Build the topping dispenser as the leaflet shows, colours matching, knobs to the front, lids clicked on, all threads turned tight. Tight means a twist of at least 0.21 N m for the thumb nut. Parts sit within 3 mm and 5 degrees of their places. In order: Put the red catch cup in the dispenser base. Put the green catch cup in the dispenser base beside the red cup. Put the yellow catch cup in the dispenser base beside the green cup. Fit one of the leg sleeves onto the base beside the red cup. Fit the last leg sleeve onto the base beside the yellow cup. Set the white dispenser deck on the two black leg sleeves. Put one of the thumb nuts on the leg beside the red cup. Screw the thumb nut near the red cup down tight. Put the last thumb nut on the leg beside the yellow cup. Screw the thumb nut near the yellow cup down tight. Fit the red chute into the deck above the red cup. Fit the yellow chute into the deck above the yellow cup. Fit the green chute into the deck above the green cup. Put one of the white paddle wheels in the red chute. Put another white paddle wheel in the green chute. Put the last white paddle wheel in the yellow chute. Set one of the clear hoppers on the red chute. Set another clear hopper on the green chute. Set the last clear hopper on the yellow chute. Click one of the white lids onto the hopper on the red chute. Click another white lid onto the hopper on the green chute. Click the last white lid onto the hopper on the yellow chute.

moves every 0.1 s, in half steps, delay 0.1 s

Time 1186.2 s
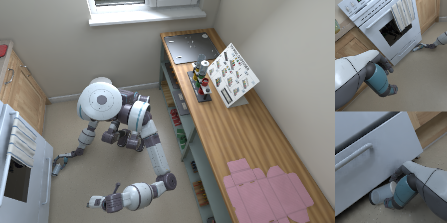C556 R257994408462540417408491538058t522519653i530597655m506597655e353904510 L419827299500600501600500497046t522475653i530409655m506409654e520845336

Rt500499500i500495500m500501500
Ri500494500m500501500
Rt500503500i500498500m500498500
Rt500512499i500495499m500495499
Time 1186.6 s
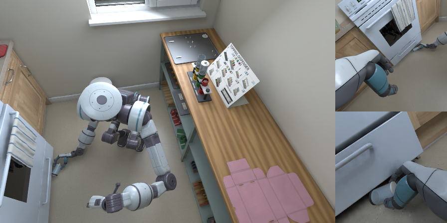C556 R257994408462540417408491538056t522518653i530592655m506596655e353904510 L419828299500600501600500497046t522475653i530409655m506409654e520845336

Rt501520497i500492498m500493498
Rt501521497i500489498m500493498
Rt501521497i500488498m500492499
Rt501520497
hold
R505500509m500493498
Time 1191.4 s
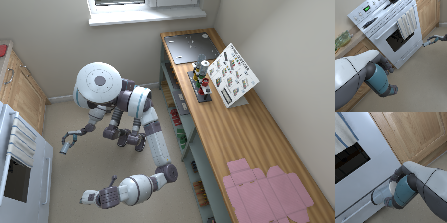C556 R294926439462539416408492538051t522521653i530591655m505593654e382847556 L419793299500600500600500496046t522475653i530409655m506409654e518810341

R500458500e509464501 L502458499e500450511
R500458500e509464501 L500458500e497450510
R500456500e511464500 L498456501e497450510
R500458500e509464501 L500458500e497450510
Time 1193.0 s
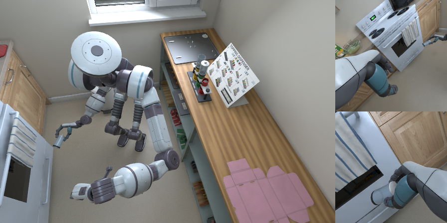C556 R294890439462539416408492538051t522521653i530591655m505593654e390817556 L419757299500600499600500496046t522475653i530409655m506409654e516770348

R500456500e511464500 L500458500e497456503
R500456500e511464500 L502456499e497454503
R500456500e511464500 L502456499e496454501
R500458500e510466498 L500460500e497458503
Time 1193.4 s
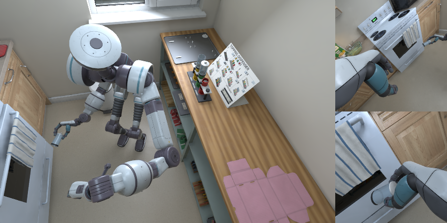C556 R294881439462539416408492538051t522521653i530591655m505593654e392809556 L419748299500600499600500496046t522475653i530409655m506409654e516761349

R500460500e510466498 L500462500e497458503
R500458500e510464498 L500460500e497458503
R500456500e512464498 L500456500e494454502
R500454500e514464497 L500454500e494454502
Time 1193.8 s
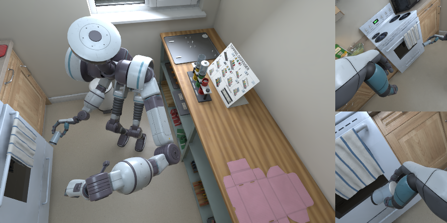C556 R294872439462539416408492538051t522521653i530591655m505593654e394802556 L419739299500600499600500496046t522475653i530409655m506409654e515752350

R499458503t501520496m501494499e514464497 L500458500e495456504
R501464502e509464496 L500466500502500499500e498458505
R501472502e507466495 L500474500e499462509
R501478502e507474495 L500478500e498472507
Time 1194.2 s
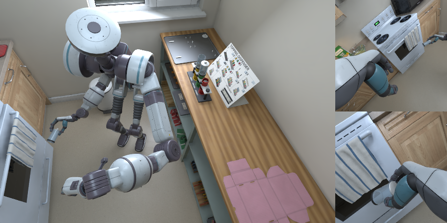C556 R294863439462539416408492538051t522521653i530591655m506593655e397794555 L419731299500600500600500496046t522475653i530409655m506409654e515742351

R501484502e509484496 L500486500e497484503
R501490502502500499500e512494498 L500494500
R500494500e509498496 L500496500
Re504500499 L500498500
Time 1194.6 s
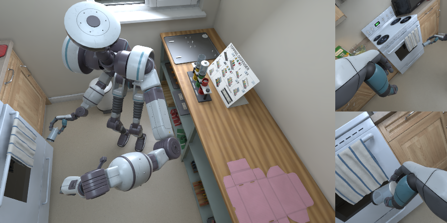C556 R294860439462540417408492538051t522521653i530591655m506593655e398790554 L419728299500600500600500496046t522475653i530409655m506409654e514739352

R500498500
hold
hold
R499496498 L500494500
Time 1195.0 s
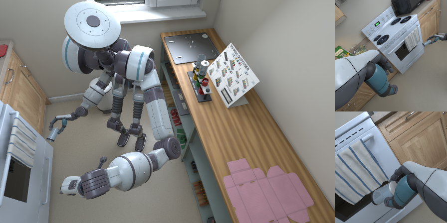C556 R294860440462540417408492538051t522521653i530591655m506593655e399790554 L419728299500600500600500496046t522475653i530409655m506409654e514739352

R499486496498500501500e466486517 L500484500e496488500
R500472494e437466531 L500466500e493472503
R498458494e425450533 L501450502497500499500e493456505
R498448494e427444533 L501442502e494446507
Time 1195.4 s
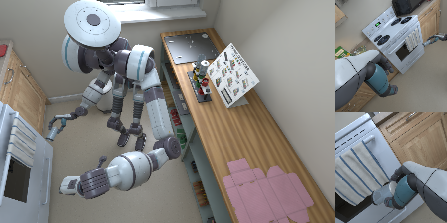C556 R294856439462539416408492538051t522521653i530591655m506593655e393787557 L419724299500600500600500496046t522475653i530409655m506409654e513736352

R498442494498500501500e430444529 L501438502498500501500e493442505
R500446494e440448523 L500442500e494444507
R500454496e451452517 L500450500e495448510
R499456496e454452514 L500456500e496448512
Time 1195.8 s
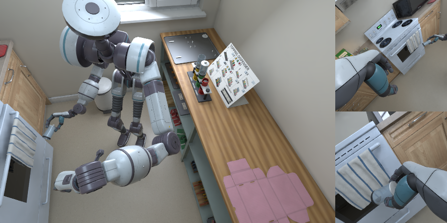C556 R293845437461538416408491539051t522521653i530591655m506593655e378776563 L419711299500600498600500496046t522475653i530409655m506409654e512724353

R499454498e456452513 L501450502e497444514
R499454498e468456510 L501452502498500501500e498444516
R500458500e486462508 L501454502e496444517
R500460500e498466505 L501460502e495446519
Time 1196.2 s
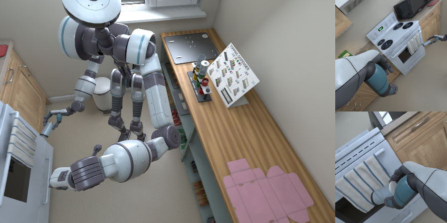C556 R293835437461538416408491539051t522521653i530591655m506593655e370766565 L419701299499600498600501496046t522475653i530409655m506409654e511712356

R501460502e503468507 L502462499e492446523
R501462504e505470509 L501470497502500499500e490448525
R504474509502500499500e506474510 L499484498e487454528
R503492514504500499500e504482511 L497506499502500499500e488478524
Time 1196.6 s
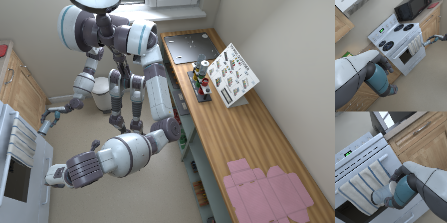C556 R293826437461538416408491538051t522521653i530591655m506593655e370759567 L419692299499600499600501496046t522475653i530409655m506409654e510701361

R503502514e504492509 L499516498502500499500e492498512
Le496510500
hold
hold
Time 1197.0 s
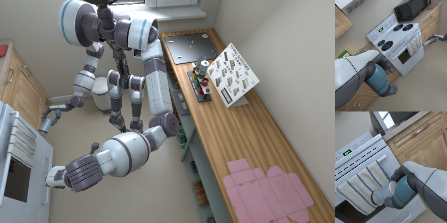C556 R294827441462541417408491538051t522521653i530591655m506593655e371756569 L419696299500600501600500496046t522475653i530409655m506409654e508699364

hold
Rt502519497i498487497 Le510490498
R499498498 Le528468495
Le543452494
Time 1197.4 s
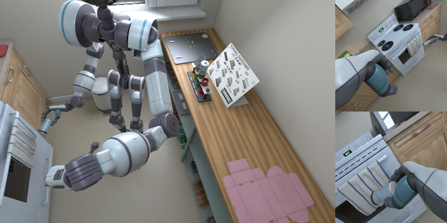C556 R294826440462540417408491538051t522521653i530591655m506593655e371757569 L419695299500600500600500496046t522475653i530409655m506409654e509698364

Le547446495
Le543446496
Le540444497
Le536442499
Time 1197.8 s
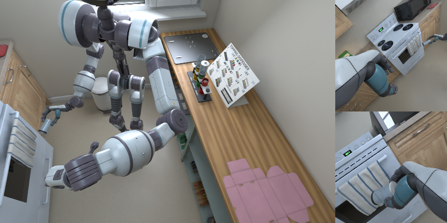C556 R294826440462540417408491538051t522521653i529591654m506593655e371757568 L419695299500600500600500496046t522475653i530409655m506409654e518688363

Le534444500
Le530444501
Le526442501
Le524444501
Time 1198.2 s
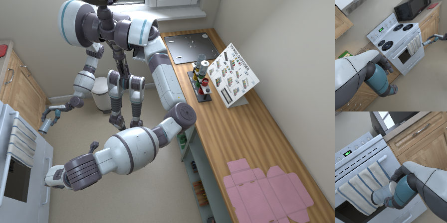C556 R294826440462540417408491538051t522521653i529591654m506593655e371757568 L419694299500600500600500496046t522475653i530409655m506409654e525676363

hold
hold
hold
hold
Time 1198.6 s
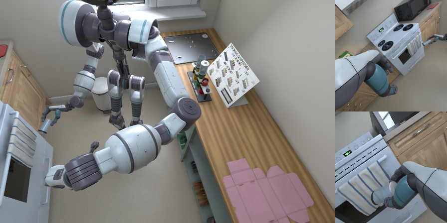C556 R294826440462540417408491538051t522521653i529591654m506593655e371757568 L419694299500600500600500496046t522475653i530409655m506409654e528669363

hold
R501494487500496500500
R504486471498494501500 L500498500
R506474448494490502500
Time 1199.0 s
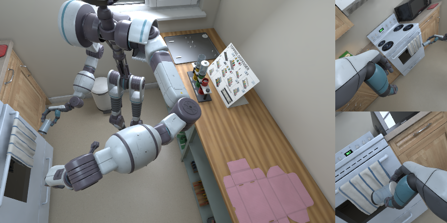C556 R294825438463540416407491537051t522521653i529591654m506593655e370757568 L419694299500600500600500496046t522475653i530409655m506409654e528669363

R509466430493484503500
R512456414493480505500
R516450408493480505500
R520448408493478505500
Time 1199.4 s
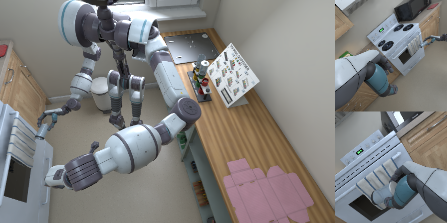C556 R297817422472535411404490526051t522521653i529591654m506593655e365759564 L419694299500600500600500496046t522475653i530409655m506409654e528669363

R521446410491478505500e455510468
R524442411491478505500
R527442414492478507500
R528440416492476507500
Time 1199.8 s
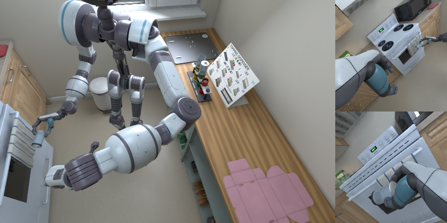C556 R302805402485529405401488512051t522521653i529591654m506593655e357762556 L419694299500600500600500496046t522475653i530409655m506409654e528669363

R533438419492476507500
R534434420493476509500
R537434423493476509500
R538432427491476510500
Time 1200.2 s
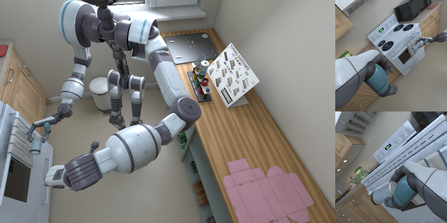C556 R310792384500524403402482496051t522521653i529591654m506593655e350764549 L419694299500600500600500496046t522475653i530409655m506409654e528669363

R541432428492474512500
R544430431492474514500
R545428433492474514500
R551428437492474514500
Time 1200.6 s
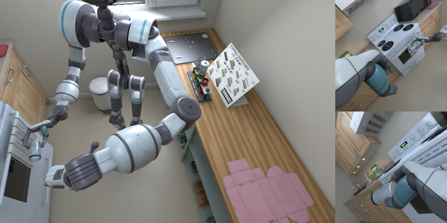C556 R319777369516519403406472479051t522521653i529591654m506593655e341764540 L419694299500600500600500496046t522475653i530409655m506409654e528669363

R552426441492474514500
R556426444493474516500
R557426448494472517500
R559426453493472520500
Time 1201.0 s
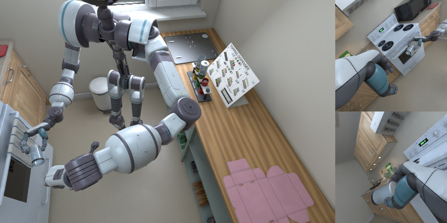C556 R332762357532517407415461464051t522521653i529591654m506593655e332764530 L419694299500600500600500496046t522475653i530409655m506409654e528669363

R561426457493472520500t501520497i500488498m501494499
R562428461493472522500
R562430467493472522500
R561436474493472522500
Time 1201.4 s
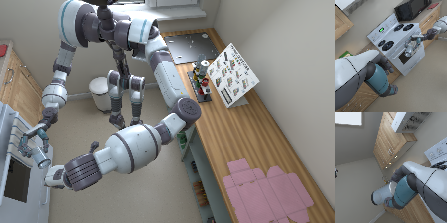C556 R345747348547519414431447451051t521521653i529591655m506593655e320760520 L419694299500600500600500496046t522475653i530409655m506409654e528669363

R559440479494472524500
R557444482494474524500
R556446485494474524500
R554452490495476526500
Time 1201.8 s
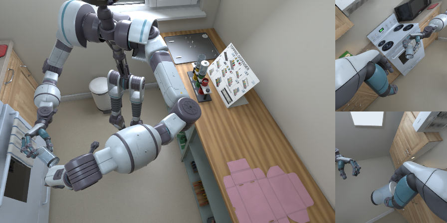C556 R359735344559524423451435442051t521521653i529591655m506593655e308754509 L419694299500600500600500496046t522475653i530409655m506409654e528669363

R550454496495476526500
R546460497496476527500
R545464500496476527500
R539466502494478528500
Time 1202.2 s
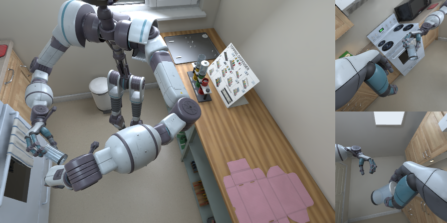C556 R369727343566534433476425438051t521521653i529591655m506593655e297744499 L419694299500600500600500496046t522475653i530409655m506409654e528669363

R539472506496478527500e469466465
R533476509496478527500e465458466
R527476509496480527500e471460468
R523480510496480529500e481470473
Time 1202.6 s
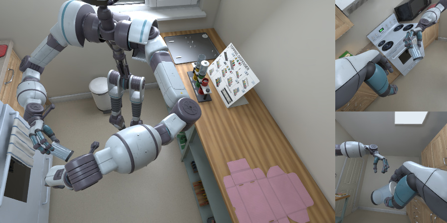C556 R377721344567546442502421439051t521521653i529591655m506593655e289735492 L419694299500600500600500496046t522475653i530409655m506409654e528669363

R520488512496480529500e481472473
R513488512496482529500e482472475
R509490512496482529500e481468478
R502490512497482531500e481466478
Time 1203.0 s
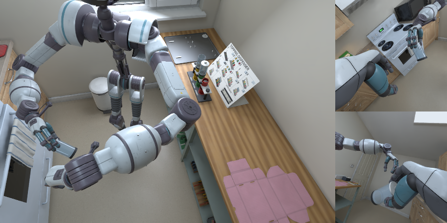C556 R381719347563559449527422443051t521521653i529591655m506593655e285729486 L419694299500600500600500496046t522475653i530409655m506409654e528669363

R496494512499482530500
R491500514499484530500
R485498512497484531500
R481498512500484532500
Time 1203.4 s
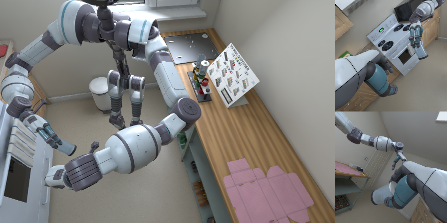C556 R379719350554571455551430450051t521521653i529591655m506593655e280722482 L419694299500600500600500496046t522475653i530409655m506409654e528669363

R475498512500486532500
R468498512500486532500
R465498514500486532500
R458498512502486532500
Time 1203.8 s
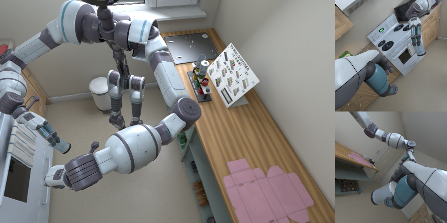C556 R373719353540582460571444457051t521521653i529591655m506593655e276714479 L419694299500600500600500496046t522475653i530409655m506409654e528669363

R451496512502486532500
R444494511502488533500
R440492512502488533500
R438490511503488531500
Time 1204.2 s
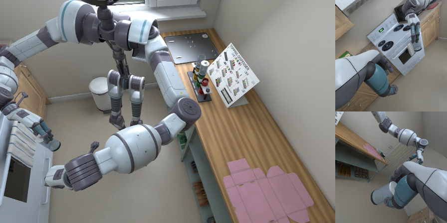C556 R361719356523590463586464464051t521521653i529591655m506593655e273705478 L419694299500600500600500496046t522475653i530409655m506409654e528669363

R440490511505490528500e484458498
R452492508504494520500
R470492505501496514500
R486496503
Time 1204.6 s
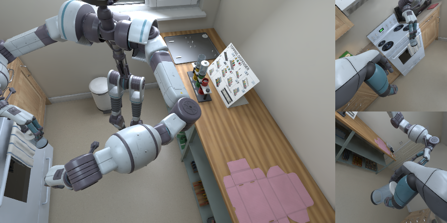C556 R349717358509594466593480470051t521521653i529591655m506593655e270697478 L419694299500600500600500496046t522475653i530409655m506409654e528669363

hold
hold
hold
B500500501
B501500505
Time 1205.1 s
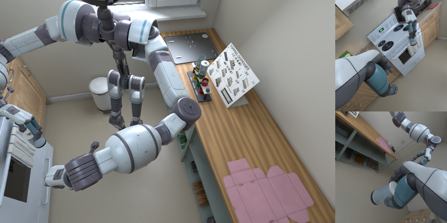C556 R348717358507594466594482470051t521521653i529591655m506593655e269696478 L419694299500600500600500496046t522475653i530409655m506409654e528669363

B501500510
B502500515
B502500520
B503500526
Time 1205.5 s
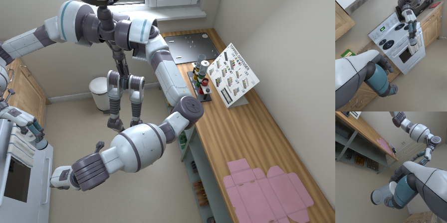C556 R352717355508594466595482473051t521521653i529591655m506593655e270696473 L425694298500600500600500499046t522475653i530409655m506409654e531669365

B504500531
B505500536
B505500540
B505499545
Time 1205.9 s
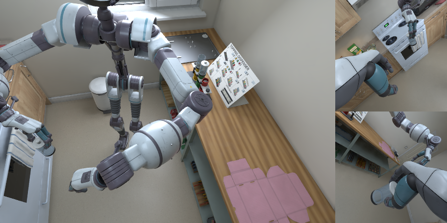C556 R365717346511594467597482482051t521521653i529591655m506593655e271696457 L443694296500600500600500509046t522475653i530409655m506409654e541669373

B506499550
B507500555
B507500558
B507500562
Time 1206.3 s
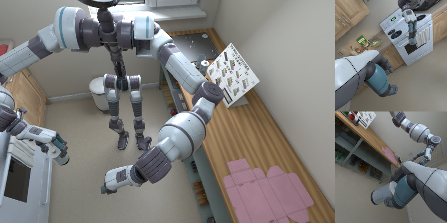C556 R387717335516594469598482497051t521521653i529591655m506593655e277696431 L471694297500600500597500524046t522475653i530409655m506409654e556669388

B508500566
B509500569
B509500572
B509500575
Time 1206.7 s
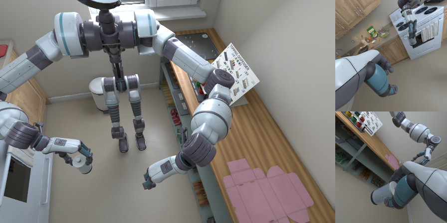C556 R418717325522594473597482517051t521521653i529591655m506593655e290696399 L508694305500600500590500543046t522475653i530409655m506409654e573669410

B509500578
Rt503520497 B510500581
B510500583
B510500584
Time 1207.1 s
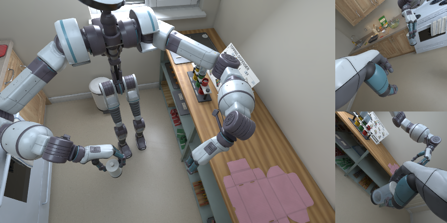C556 R456717322528594479590482539051t522521653i529591655m506593655e314696365 L548694324500600500578500563046t522475653i530409655m506409654e586669440

B510500585
B511500587
B511500588
B511501588
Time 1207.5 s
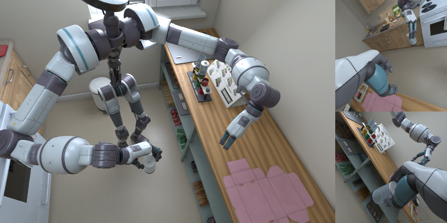C556 R496717329532594487578482561051t523521653i529591655m506593655e348696335 L585694354500600500560500580046t522475653i530409655m506409654e593669476

Rt500519496 B511501588
B511500588
B510500588
B510500587
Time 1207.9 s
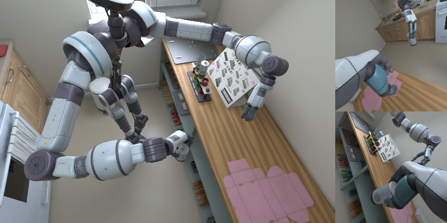C556 R535717347534594496559482579051t522521653i529591655m506593655e391696314 L615694394500600500537500593046t522475653i530409655m506409654e590669514

B510500586
B510500584
B510500583
B510500581
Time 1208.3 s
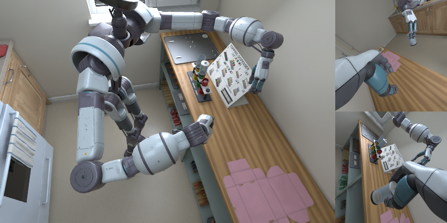C556 R567717373534594504538482591051t522521653i529591655m506593655e436696304 L632694438500600500512500599046t522475653i530409655m506409654e578669548

B510500578
B510500575
B509500573
B508500570
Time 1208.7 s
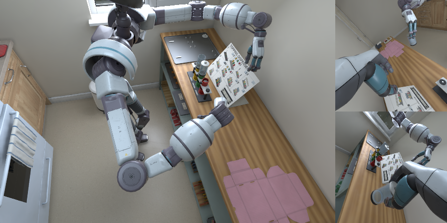C556 R589717403532594512516482597051t522521653i529591655m506593655e478696306 L638694481500600500489500599046t522475653i530409655m506409654e560669577

B508500566
B508500563
B507500559
B506500555
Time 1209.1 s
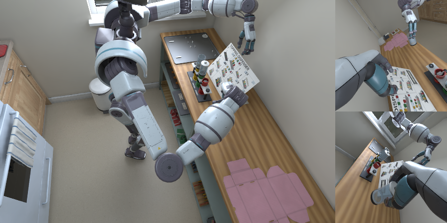C556 R602717431529594518496482598051t522521653i529591655m506593655e513696315 L634694518500600500470500595046t522475653i530409655m506409654e539669597

B506500550
B506500546
B505500541
B504500536
